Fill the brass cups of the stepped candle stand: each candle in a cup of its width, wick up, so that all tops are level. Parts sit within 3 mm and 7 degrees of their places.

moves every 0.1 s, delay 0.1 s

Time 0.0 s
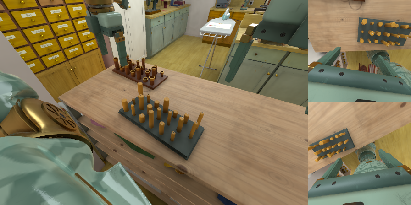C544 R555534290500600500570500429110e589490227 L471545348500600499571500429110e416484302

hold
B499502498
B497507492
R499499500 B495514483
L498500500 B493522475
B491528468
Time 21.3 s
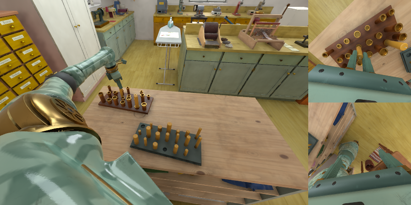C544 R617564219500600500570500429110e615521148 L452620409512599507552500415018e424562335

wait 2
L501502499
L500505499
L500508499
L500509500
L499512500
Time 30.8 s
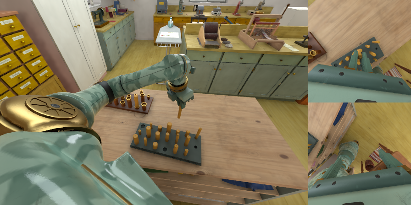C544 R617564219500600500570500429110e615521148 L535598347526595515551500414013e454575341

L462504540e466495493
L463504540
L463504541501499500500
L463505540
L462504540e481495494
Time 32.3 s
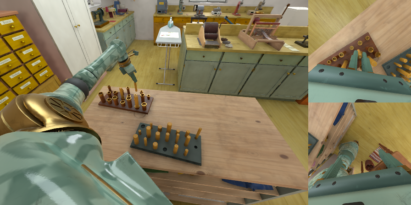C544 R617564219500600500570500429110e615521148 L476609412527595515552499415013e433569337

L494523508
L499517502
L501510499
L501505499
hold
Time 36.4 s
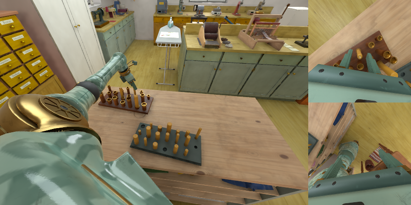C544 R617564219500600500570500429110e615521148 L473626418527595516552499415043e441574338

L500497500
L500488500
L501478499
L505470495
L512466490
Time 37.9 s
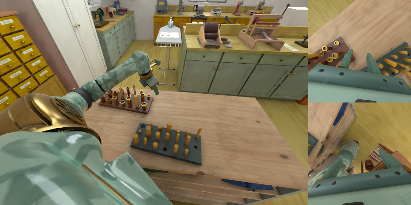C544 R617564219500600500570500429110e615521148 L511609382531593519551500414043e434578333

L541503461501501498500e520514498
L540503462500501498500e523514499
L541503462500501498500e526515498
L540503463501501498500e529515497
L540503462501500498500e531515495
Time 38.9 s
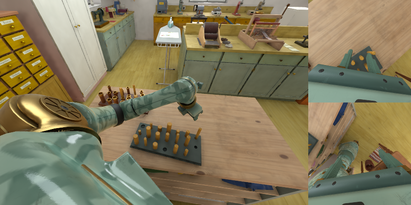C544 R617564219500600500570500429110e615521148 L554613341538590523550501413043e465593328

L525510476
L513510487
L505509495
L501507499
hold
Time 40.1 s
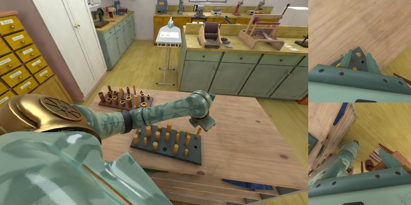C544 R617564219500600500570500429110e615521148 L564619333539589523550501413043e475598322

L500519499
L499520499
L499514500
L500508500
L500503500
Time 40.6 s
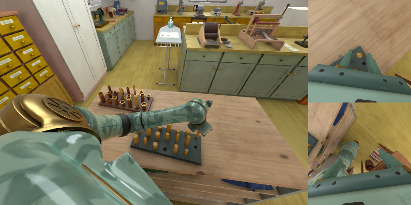C544 R617564219500600500570500429110e615521148 L564628332539589523550500413043e472600320

hold
hold
hold
L500499500500500500460
L500499500500500500460
L500500500500500500475
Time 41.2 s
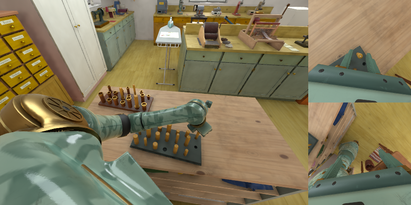C544 R617564219500600500570500429110e615521148 L564628332539589523550500413025e472600320

hold
L500494500
L499483500
L497468501
L493456505500498500500
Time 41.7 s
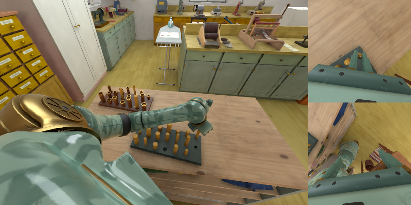C544 R617564219500600500570500429110e615521148 L564625332539589523550500413013e473599321

L486452511500495500500
L477455517500491500500
L468463524500488500500
L461472529500486500500
L457483532499485500500e468484515
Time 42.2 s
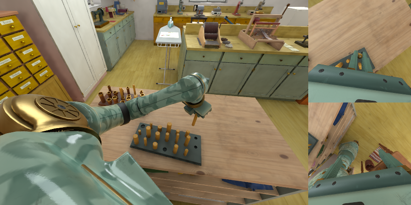C544 R617564219500600500570500429110e615521148 L554602340537589528560500420013e471591330

L455491534499484501500e464488509
L453495534500483501500e462488506
L454497533501483501500e461488504
L453497534501483500500e462487502
L453497535500484500500e463486500
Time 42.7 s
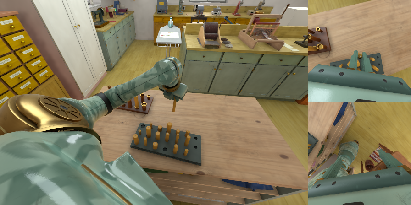C544 R617564219500600500570500429110e615521148 L530597358527589537581500441013e452584335

L453497534500484501500e466486498
L454497533500484501500e469486496
L454498533500483500500e472485496
L454498534501483500500e474487495
L454498533501484501500e478488495
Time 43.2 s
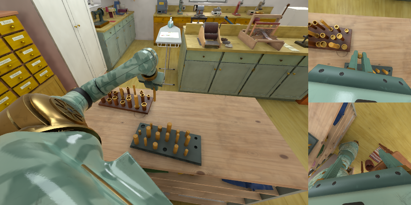C544 R617564219500600500570500429110e615521148 L505596376515589543595499468013e433577333

L454497533500484501500e480489495
L454497533500483500500e485490496
L455497532501484500500e489493497
L454497533501484501500e492494498
L454498533500483501500e496494500
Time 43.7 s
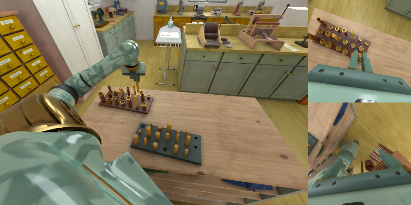C544 R617564219500600500570500429110e615521148 L480595395501589545600499498013e424571331

L454498532500483501500e499494502
L454499532500484500500
L454502533501484500500
L455506532501484501500
L458515530501485501500
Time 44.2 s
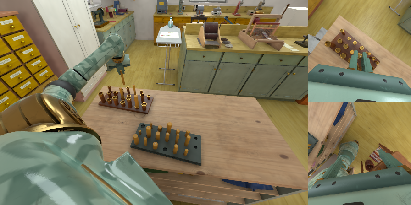C544 R617564219500600500570500429110e615521148 L455595413487589543596500529013e423568332

L461525527501486500500
L470535521500489500500
L481543514500493501500
L491540507501496501500
L497531502
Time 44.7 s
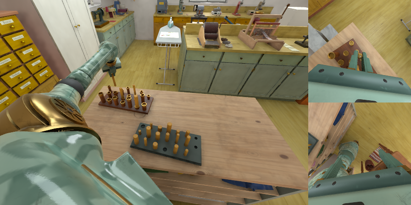C544 R617564219500600500570500429110e615521148 L437610426478589539587500550013e430569335

L500520500
L501510500
L501505500
hold
hold
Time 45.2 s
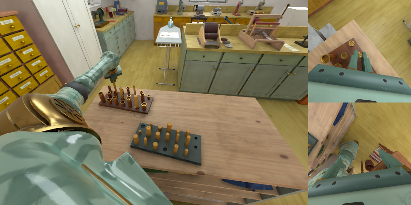C544 R617564219500600500570500429110e615521148 L436620427477589539586500551013e431572335

hold
L500501500
L500504501
L500507500
L500509499
L500512499
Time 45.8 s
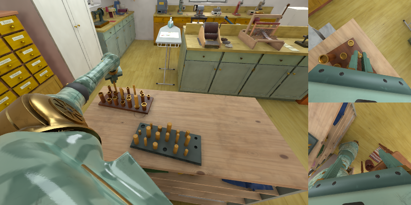C544 R617564219500600500570500429110e615521148 L436622427477589539586500551013e432573335

L500514500
L500512500
hold
L500504499
L500502500
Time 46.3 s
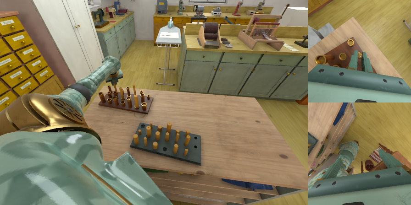C544 R617564219500600500570500429110e615521149 L436626428476589540586500551013e433574335

L500501500
hold
L501501499
hold
L500501499499500500530
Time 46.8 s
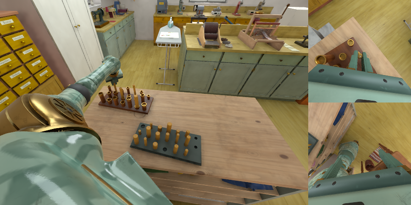C544 R617564219500600500570500429110e615521148 L436626427476589540586500551013e433574335

hold
hold
hold
L500497500500502499500
L501488500498508498500
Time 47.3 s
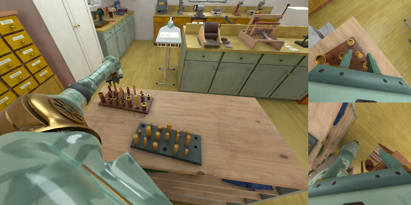C544 R617564219500600500570500429110e615521148 L436626427477589539586500551043e433574335

L502478499496515498500
L504467495495518498500
L508463489495519498500
L517471477495519498500
L525482465494519499500
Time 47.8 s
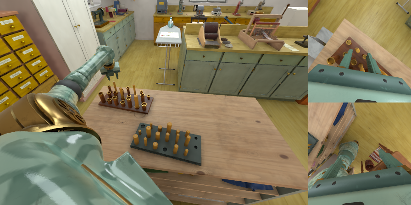C544 R617564219500600500570500429110e615521148 L439612424491592537597500524043e427569334

L529494458493518499500
L531501455493519499500
L532506454494519500500
L532507454494518500500
L532507453493518500500
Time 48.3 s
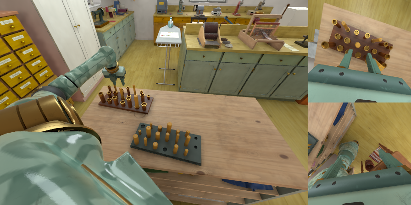C544 R617564219500600500570500429110e615521148 L455610400502596528599501488043e416570325

L532507454493518501500e495505492
L532507453493519502500e497504495
L532507454494519502500
L532507453494519502500
L531506454494518502500e501495504
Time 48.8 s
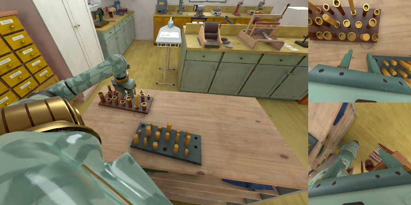C544 R617563219500600500570500429110e615521148 L472614375507598516589501455043e413571321

L531506454494518503500e505495508
L532507453494519503500e509496511
L532507454495519503500e514500513
L531507454495518503500e520507513
L530508456495518504500e525515511
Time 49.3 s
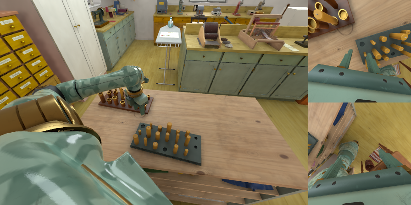C544 R617564219500600500570500429110e615521148 L489617350504600505568501427043e416569326

L528509459496518504500e528521508
L520511471497512502500
L511513483498506501500
L504510493
L501507498500501500500
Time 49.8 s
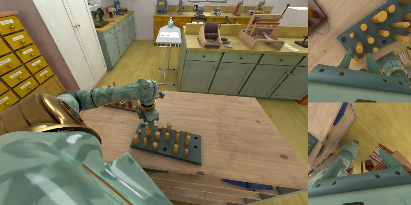C544 R617564219500600500570500429110e615521148 L499623335499600500550500413043e427578329

hold
hold
hold
L499506501
L499513501
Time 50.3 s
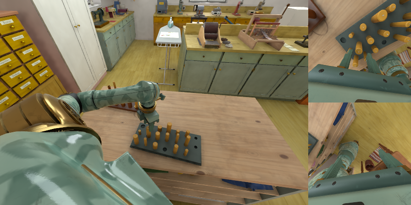C544 R617564219500600500570500429110e615521148 L499625335499600500550500413043e428579328

L499518501
L499519500e501514489
L499514500e501512491
L500507500
L500503500
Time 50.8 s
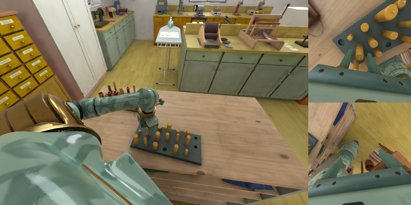C544 R617563219500600500570500429110e615521148 L499633335499600500550500413043e428585324

hold
hold
hold
L500499500500500500460
L500499500500500500460
L500500500500500500477
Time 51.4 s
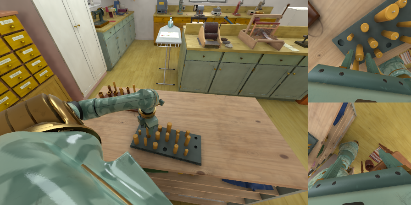C544 R617563219500600500570500429110e615521148 L499633335500600500550500413023e428585324

hold
L500494500
L500483500
L498471502
L495462506
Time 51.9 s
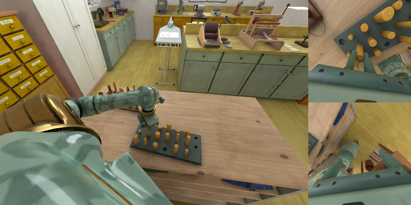C544 R617563219500600500570500429110e615521148 L499628335500600500550500413023e428583325

L489460516e490468514
L480464527e484468507
L473472535e479469502
L469479540e479472498
L468485541e482480495
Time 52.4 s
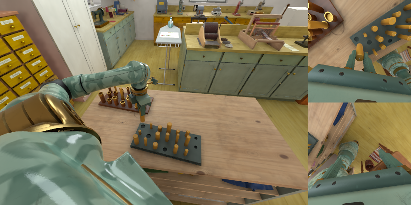C544 R617564219500600500570500429110e615521148 L489611349500600499550500413023e421567331

L467489542501499500500e486487494
L467491543e491494495
L467491543e496498497
L466493543e501502500
L466497542e503503502
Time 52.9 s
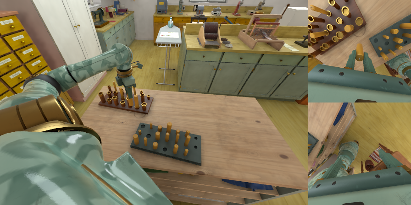C544 R617564219500600500570500429110e615521148 L472605372500600499550499414023e415560329

L467502542500499501500e507505504
L468510541e512511505
L472520534
L480531523
L490532512
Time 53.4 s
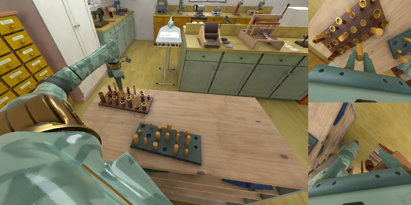C544 R617564219500600500570500429110e615521148 L456610392500600498551498414023e419564331

L496526505
L499518501
L501511499
L500505499
hold
